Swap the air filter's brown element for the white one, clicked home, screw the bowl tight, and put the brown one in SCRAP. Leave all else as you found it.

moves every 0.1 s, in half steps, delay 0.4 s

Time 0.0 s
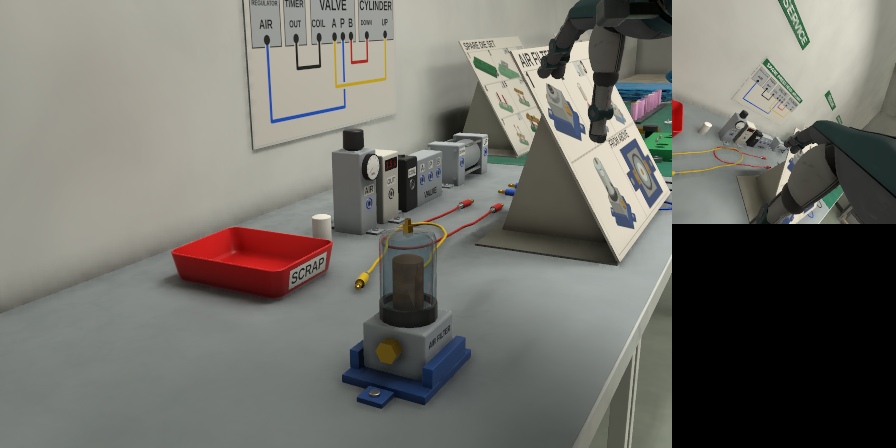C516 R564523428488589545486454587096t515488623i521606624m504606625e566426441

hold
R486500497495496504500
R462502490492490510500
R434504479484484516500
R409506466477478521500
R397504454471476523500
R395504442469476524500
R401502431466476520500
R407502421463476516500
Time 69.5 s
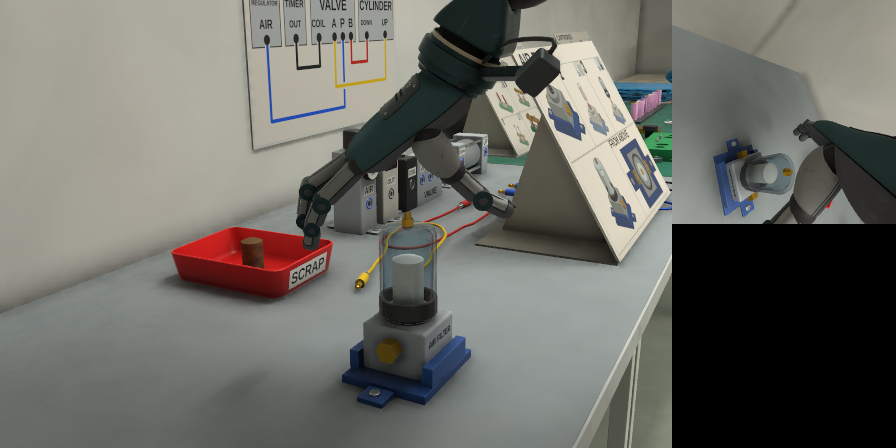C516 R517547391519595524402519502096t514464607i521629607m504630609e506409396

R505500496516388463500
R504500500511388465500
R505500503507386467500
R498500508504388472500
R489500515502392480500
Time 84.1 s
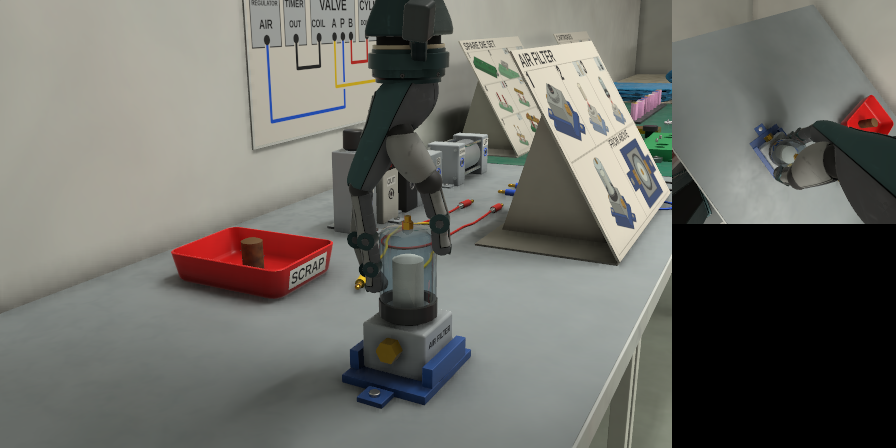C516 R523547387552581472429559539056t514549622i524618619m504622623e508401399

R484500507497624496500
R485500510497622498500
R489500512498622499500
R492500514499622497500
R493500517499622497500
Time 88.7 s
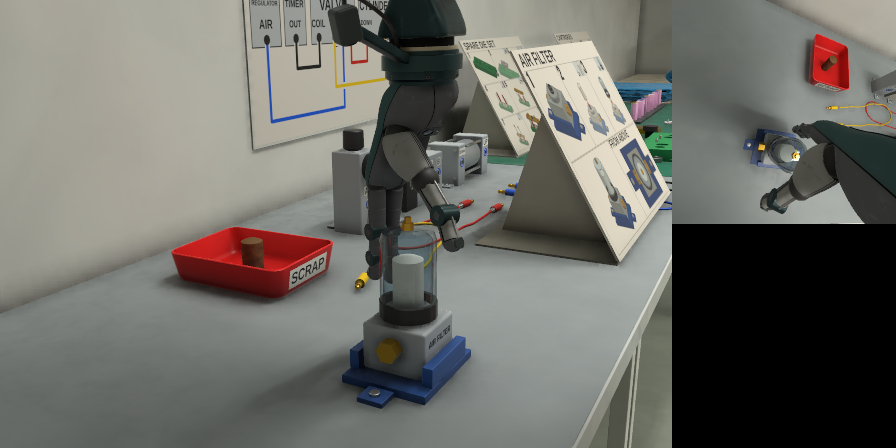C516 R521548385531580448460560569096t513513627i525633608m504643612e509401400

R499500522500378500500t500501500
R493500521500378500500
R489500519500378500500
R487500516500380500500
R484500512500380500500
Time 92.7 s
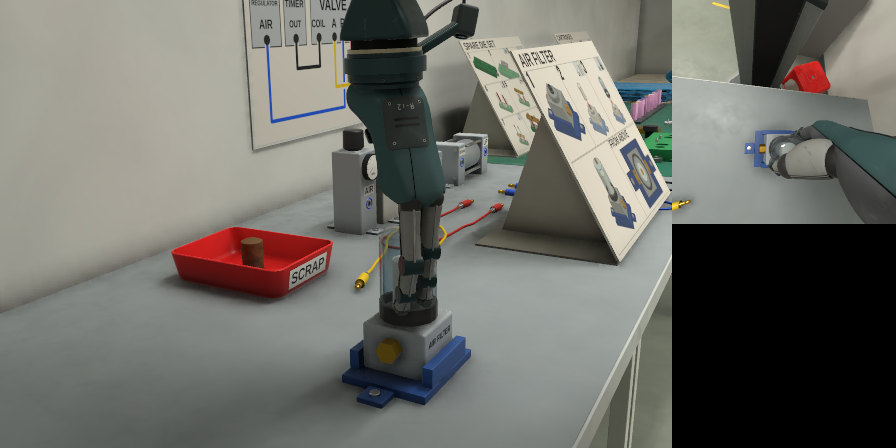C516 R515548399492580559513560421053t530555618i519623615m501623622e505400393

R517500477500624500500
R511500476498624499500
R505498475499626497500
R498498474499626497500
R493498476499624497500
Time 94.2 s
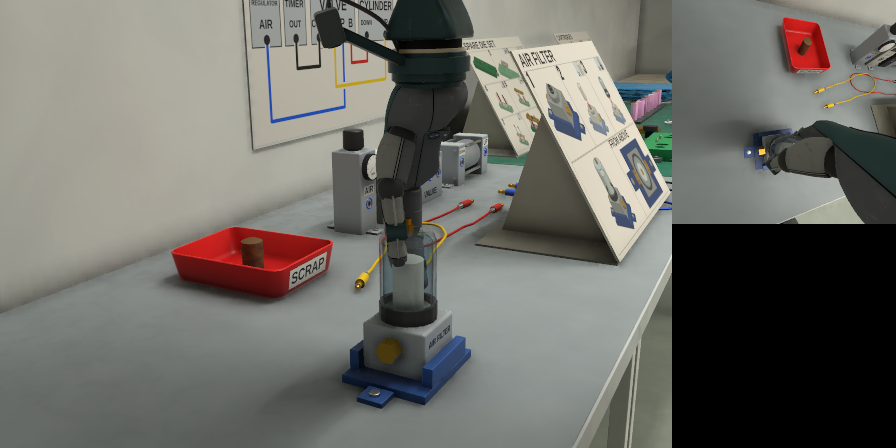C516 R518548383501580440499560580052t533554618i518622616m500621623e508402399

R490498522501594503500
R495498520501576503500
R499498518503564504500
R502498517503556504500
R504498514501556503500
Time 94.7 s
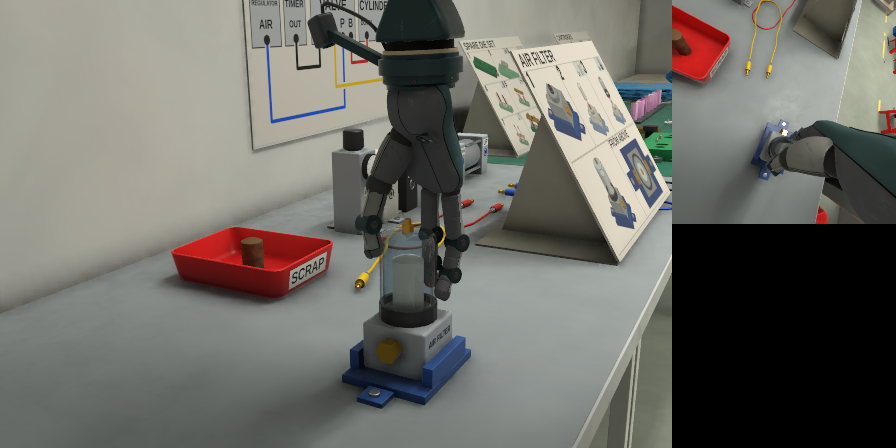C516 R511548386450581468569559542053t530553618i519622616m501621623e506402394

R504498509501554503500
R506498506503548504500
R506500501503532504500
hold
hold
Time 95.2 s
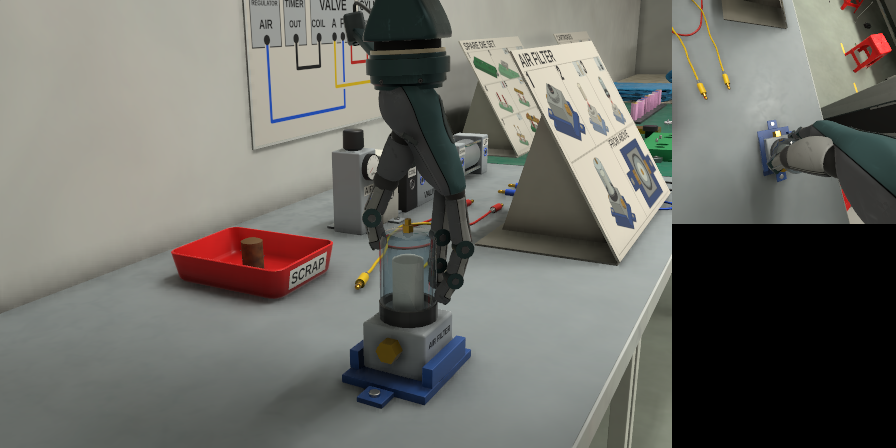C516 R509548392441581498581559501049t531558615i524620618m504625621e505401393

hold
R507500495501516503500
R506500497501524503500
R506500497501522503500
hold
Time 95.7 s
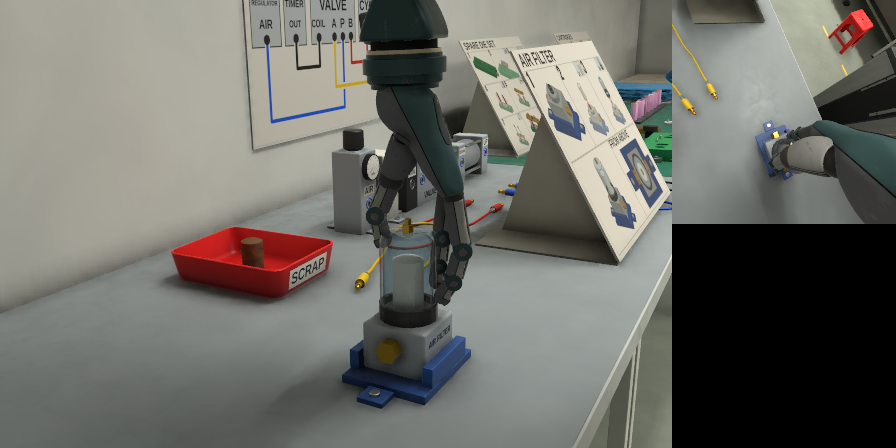C516 R509548393442581507580559489049t529559615i526619618m506626621e505401393

R505498491
hold
Rt495501500i501508495m500508496
Rt491469512i502509494m501517489
Rt491465512i503507495m501518488
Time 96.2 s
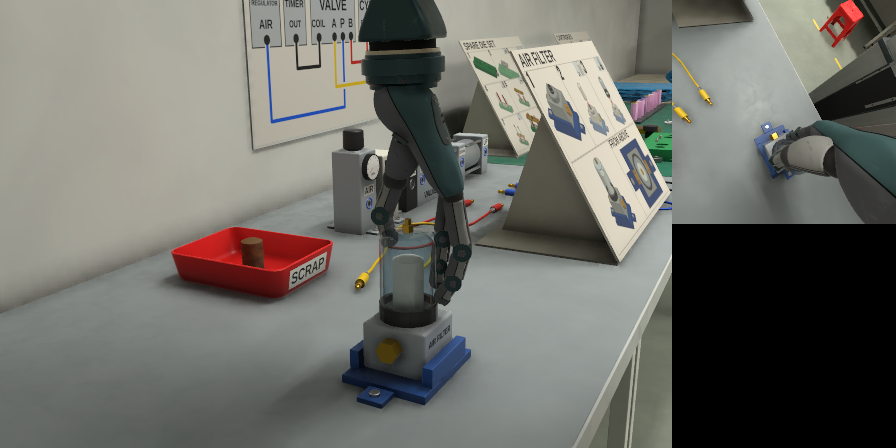C516 R509548394443581512579559482046t531562613i526618619m507626621e506401393

Rt497465510i502508494m500515489
Rt509481504i499510492m498504498
Rt511487501i497508493m497499502
Rt511491499i497504496m497496504
Rt507495498
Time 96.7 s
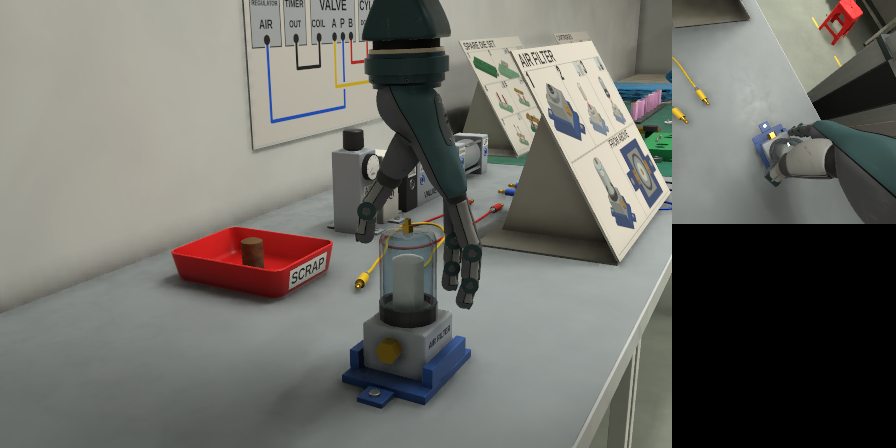C516 R510548393442580514578559481085t524535625i529626614m508643610e505401392

Rt505496499
Rt503495500
Rt502494500
Ri499500500
hold
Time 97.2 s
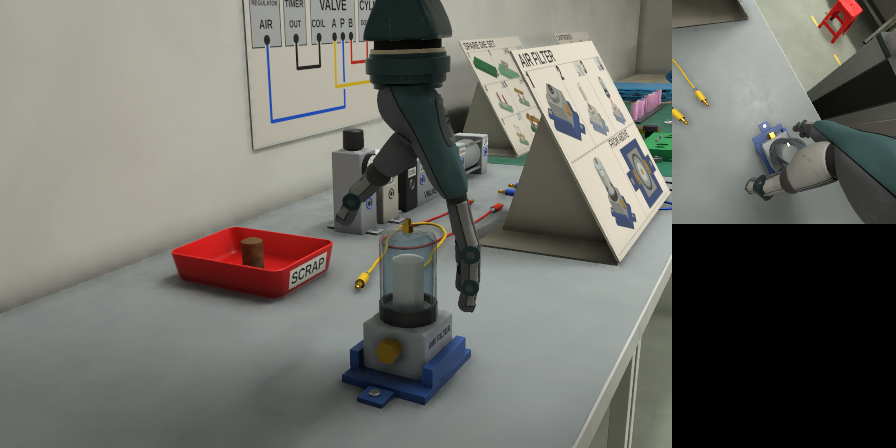C516 R510548393442580515578560480096t538516626i526635606m505643611e505401392

hold
hold
Rt475480498
hold
Rt479481497
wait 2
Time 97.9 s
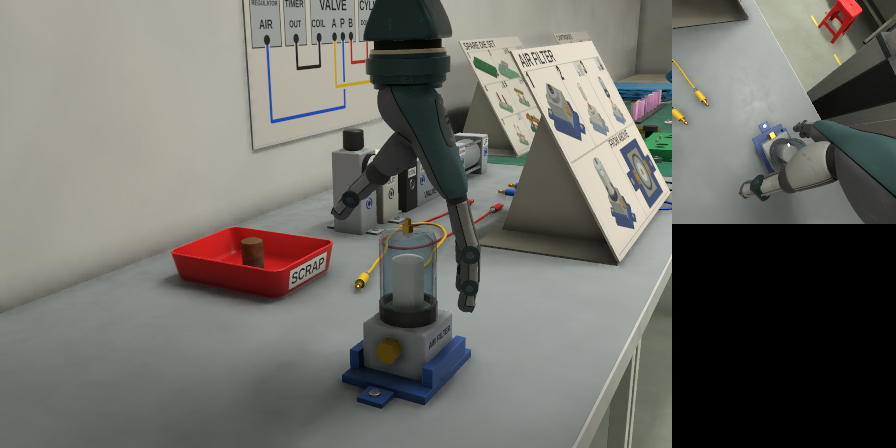C516 R510548393442580515578560480096t541510626i525635606m504643611e505401392

hold
hold
hold
hold
R500500496500478500500
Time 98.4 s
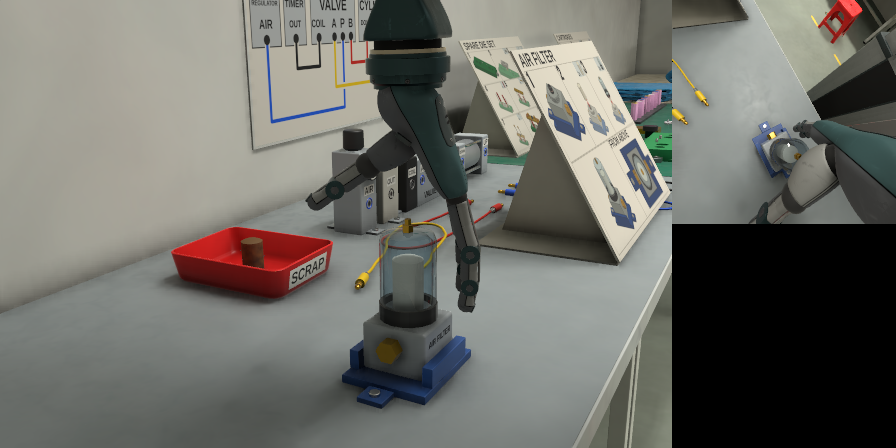C516 R510548393442580515578560480096t516488623i525635606m504643611e505401392

R500500491500452500500
R501500487500422500500
R503500483500402500500
R507500483500394500500
R510500483500396500500
R510500487500412500500
R508500490500436500500
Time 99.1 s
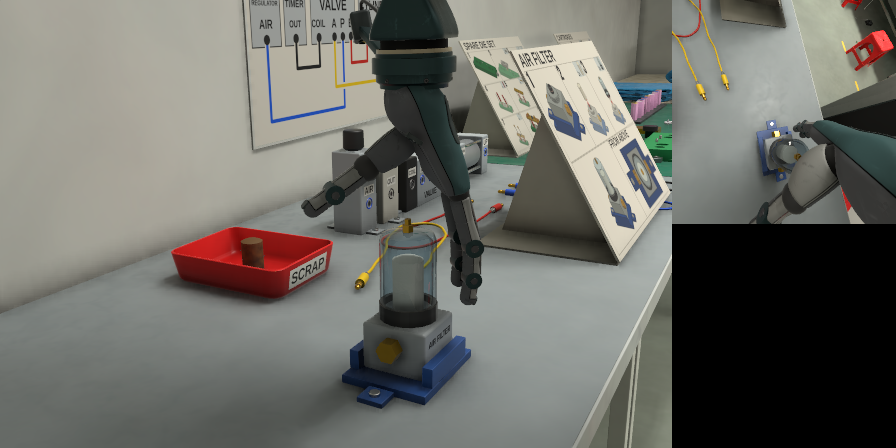C516 R510548390441580491579560512096t516488623i525635606m504643611e505401393

R505500496500466500500
R501500498500488500500
hold
hold
hold
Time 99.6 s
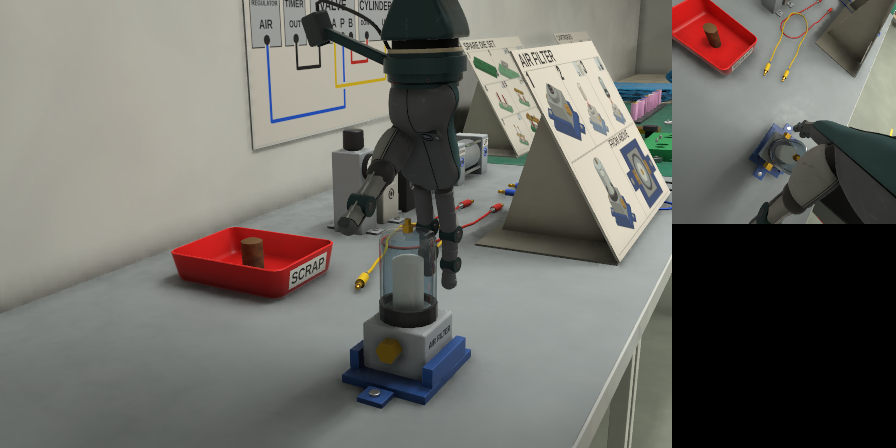C516 R513548385463580453550560562096t516488623i525635606m504643611e507402396

Rt500508501i499493506m500492505
Rt498515502i498494506m500482511
Rt498527503i498493506m500481511
Rt499539503i498493506m500483508
Rt506541500i499490507m500489504
Rt508537496i499489507m500491502
Rt503526493i499487507m499488503
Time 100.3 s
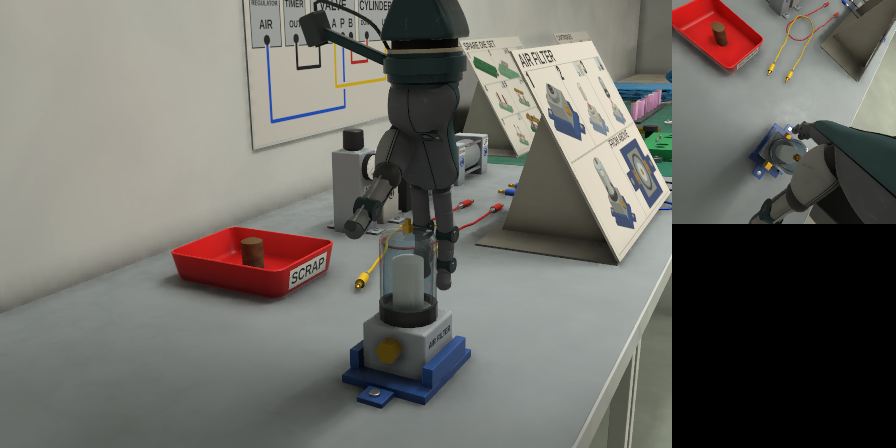C516 R513548385464580452549560563096t515494624i524630610m504635617e507402396

Rt500516494i500490505m499486504
Rt498513493i499485506m499483504
Rt499518489m500481505
Rt498522486i499486506
Rt497522486
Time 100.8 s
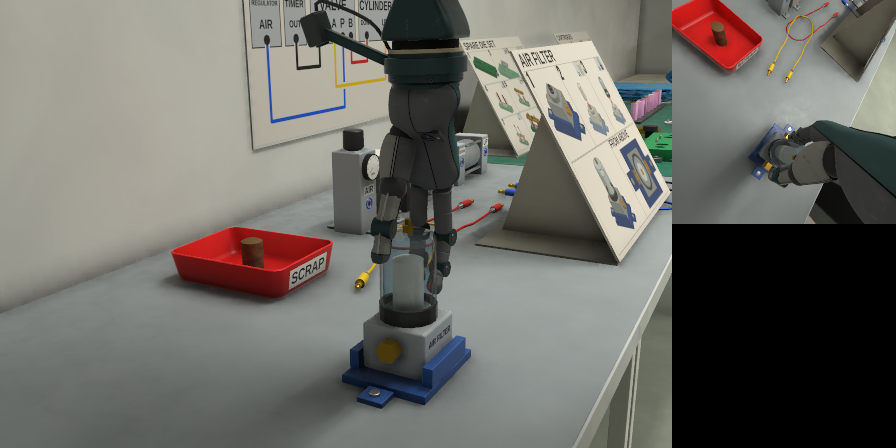C516 R513548385464580452549560563058t520546624i522618619m504621623e507402396

R501498498500502500500t496522487m502482505
R500498500502516501500i500485507m502481505
R499498502502530501500
R500498504502540501500
R500498504502544501500
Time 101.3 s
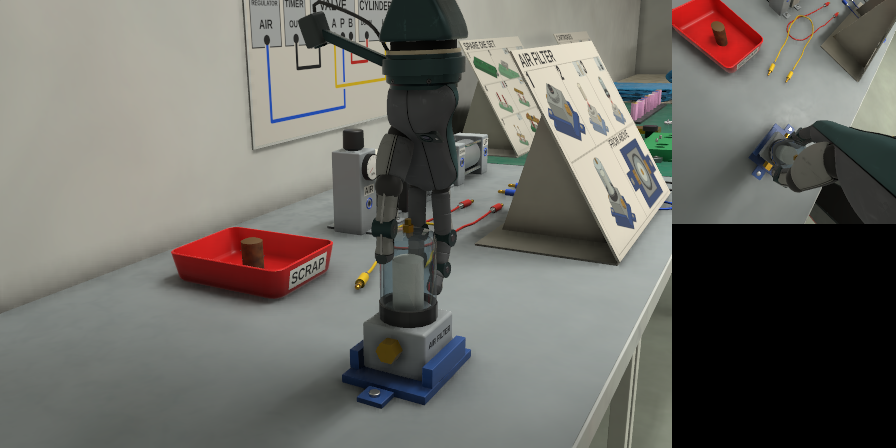C516 R513548385464580452549560563056t517548622i522618619m502620623e507402396

R499498506502546501500
R499498506500546500500
R500498504500544500500
R502498505500540500500
R503498502500528500500t517521490
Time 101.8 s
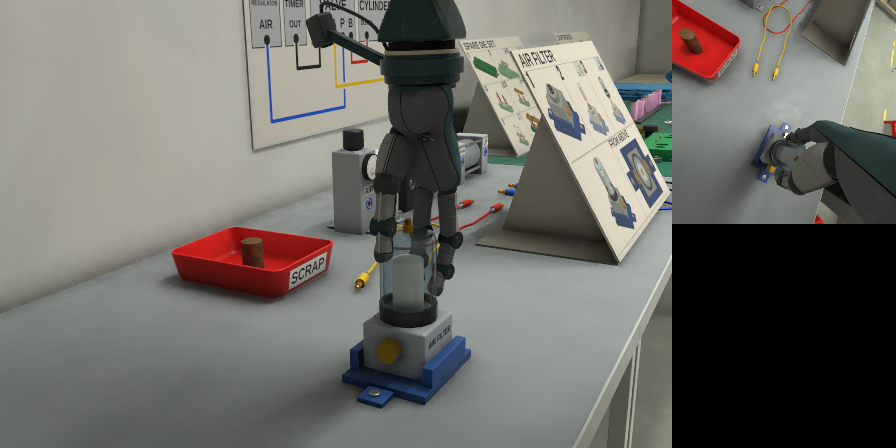C516 R511548387454580462563560550057t509546622i526615620m506621623e507402396

R503498499500516500500m494479506
Rt518521490i492492503
Rt515521489i492493503
Rt512495503i500506498m500507498
Rt511476503i503509495m501519489
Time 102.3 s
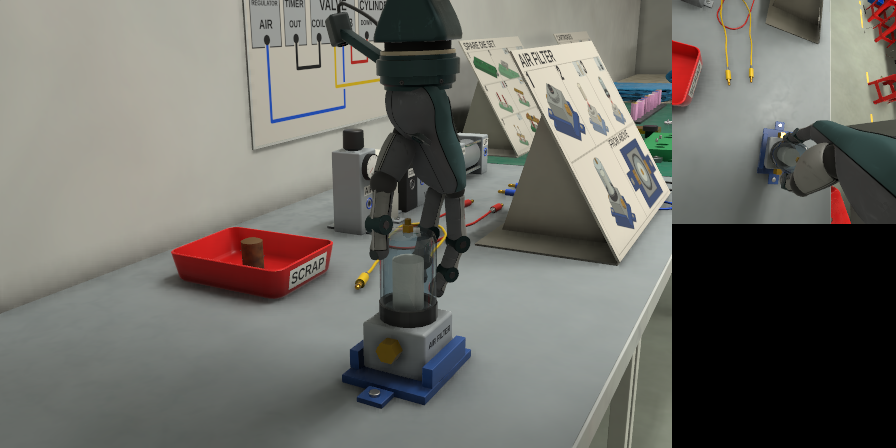C516 R510548389444580478575560529055t504547621i529612622m510621622e506402395

Rt509471504i504507496
Rt500473502i504507496m501518488
Rt494475499i498508495m497508496
Rt492483498i495508495m495503499
Rt495491499i494508495m495498502
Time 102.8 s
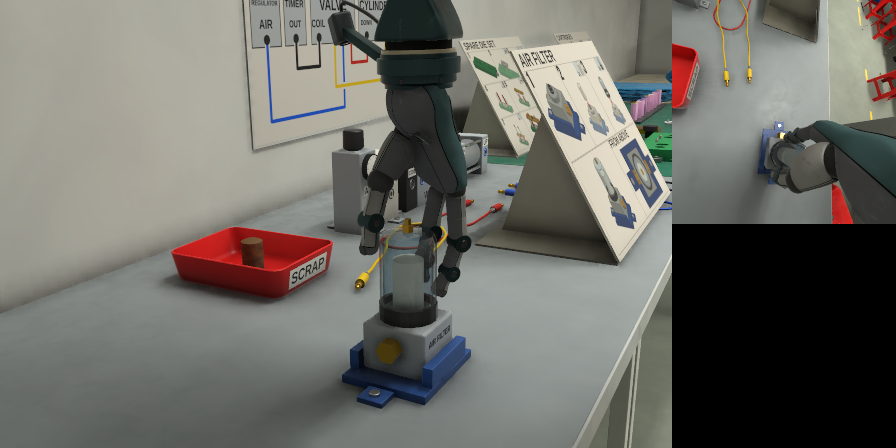C516 R510548389444580479575560528065t520541624i529615620m510628620e506402395

Ri496508495m496498502
Rt500501500i498507494
Ri499507494
Ri500507494
Ri500507494
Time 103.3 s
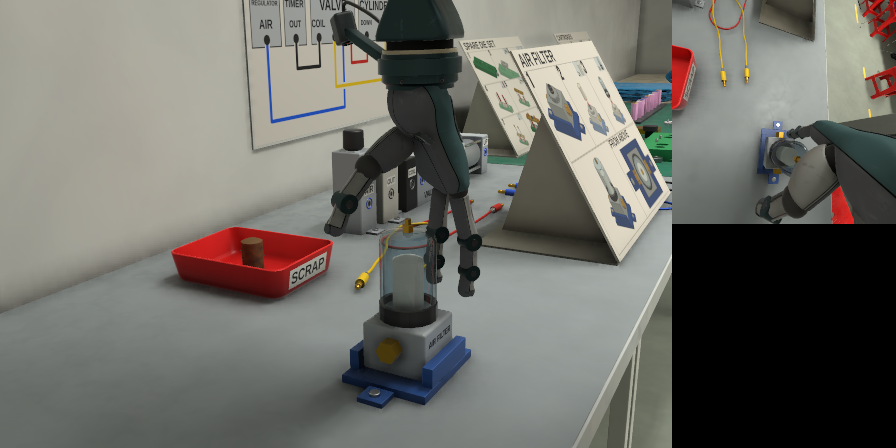C516 R510548389444580480576560526096t515506624i527623616m507644611e506402395

Rt502499500i500507494
Rt503499500
Rt503498500i500503497
R501488498500498500500t503498500
R502464497500492500500t503497500
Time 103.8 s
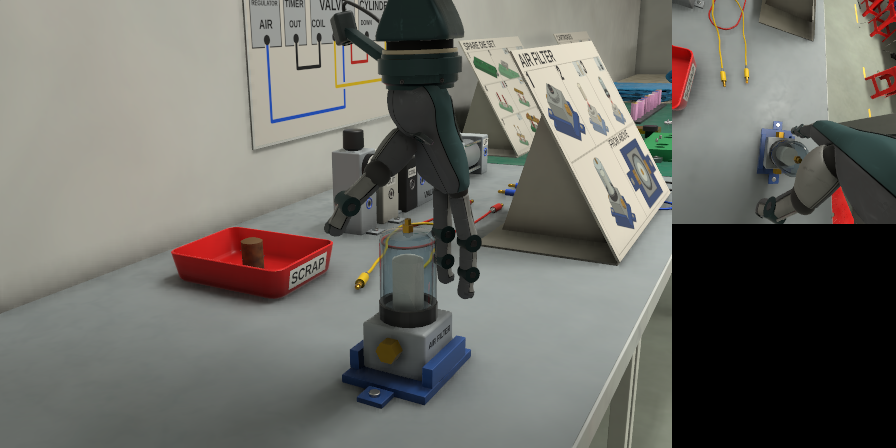C516 R510548389444580480576560526096t515506624i525631610m505643612e506402395

R500440496502486501500i500502498
R501424494502482501500t501498500
R502414492501474503500t500498500
R503410490503462506500t500497500
R506418490508444514500t500496500
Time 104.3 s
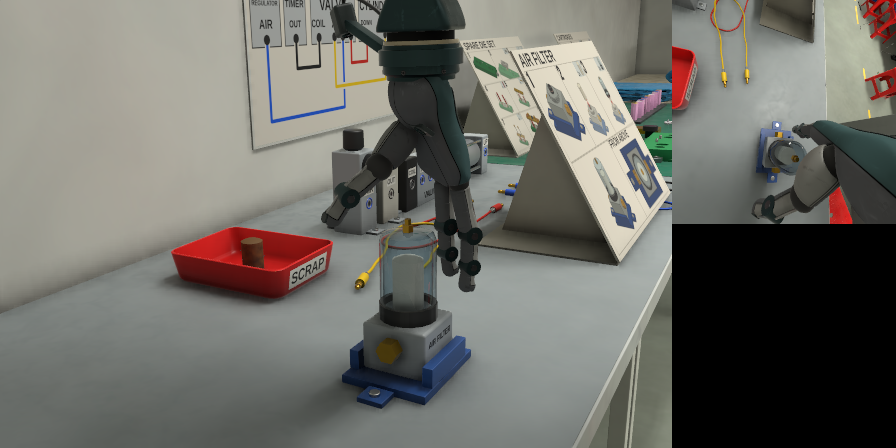C516 R511545389444580479575560528096t520504624i525633608m505643612e506399394

R511430488514426519500t500495500
R514448487519424520500t499496500
R510466490517440514500t497497500
R507482492513462510500t495499500
Rt495501500
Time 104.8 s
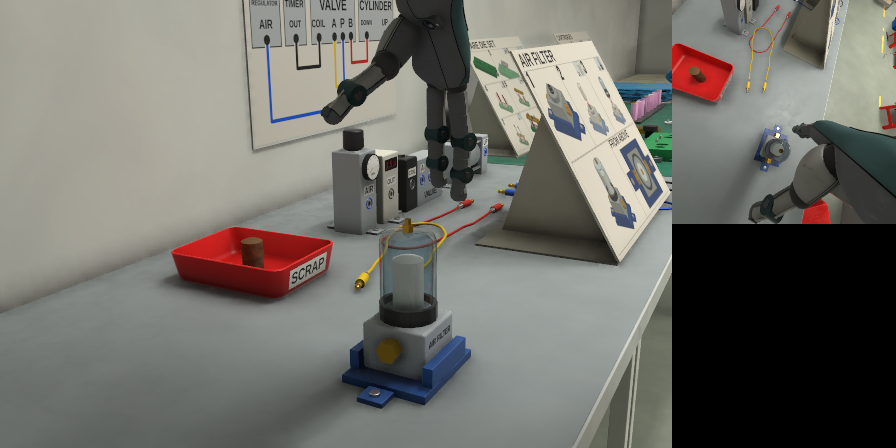C516 R511524386448578465560562550096t520499624i525633608m504643612e512378392

R499498497502496501500
hold
hold
hold
hold
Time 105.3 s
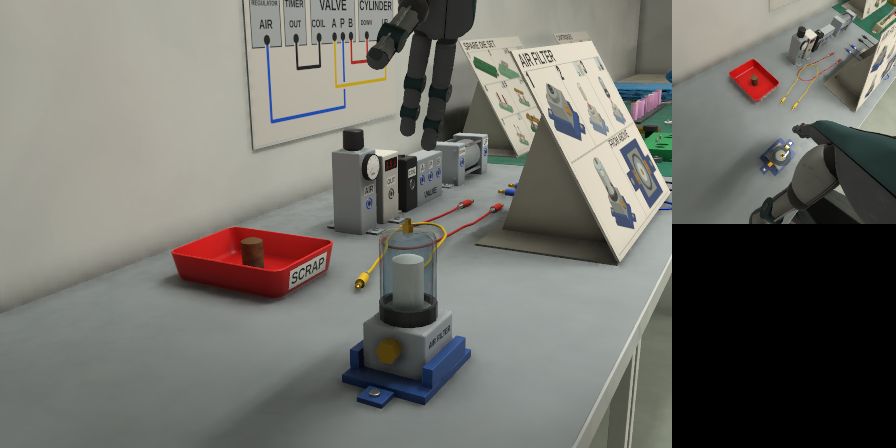C516 R514516384458578454524559577096t516495624i525633608m504643612e516372393

hold
hold
hold
hold
hold
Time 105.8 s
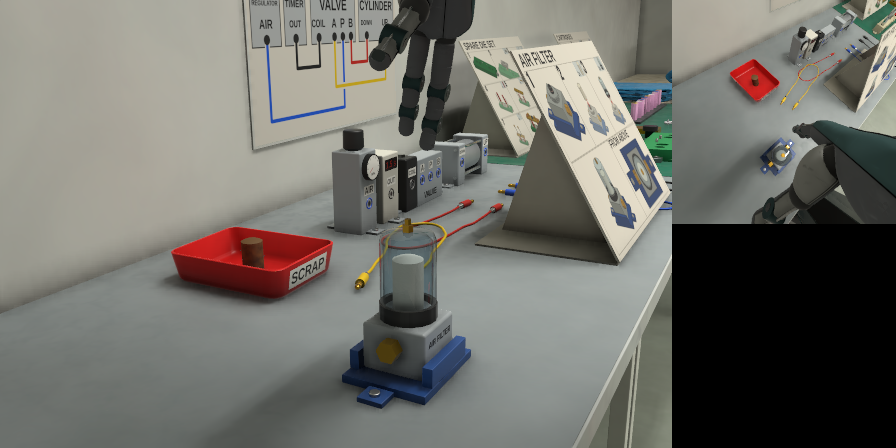C516 R514516384458578454524559577096t514496624i525634608m504643612e516372392

hold
hold
hold
hold
hold
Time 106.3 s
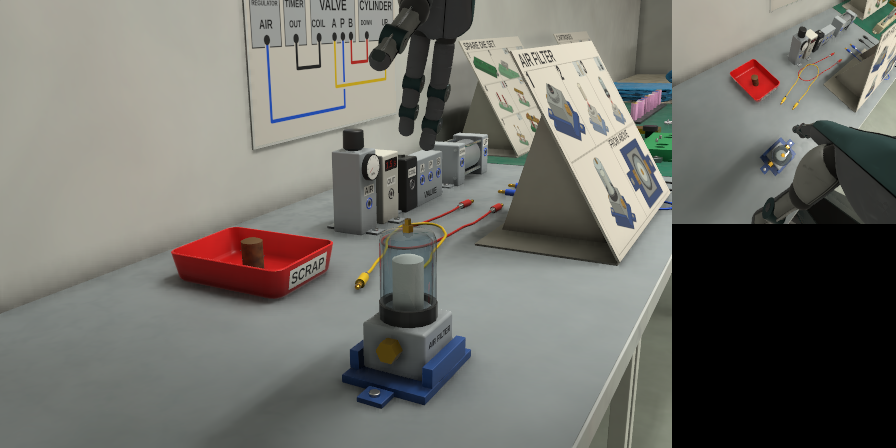C516 R514516384458578454524559577096t514496624i525634608m504643612e516372392

done
